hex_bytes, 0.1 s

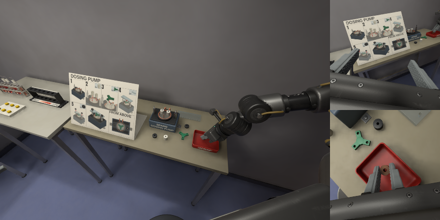R 208 557 384, -30 89 35, 76 0 65, 20. L -549 384 190, 59 15 79, 73 34 -60, 110. Head -14 44. Camera 1467, 0 70 72, 100 0 0

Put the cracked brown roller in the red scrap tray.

7E07FC83F800800800E26800800800800800800000800800
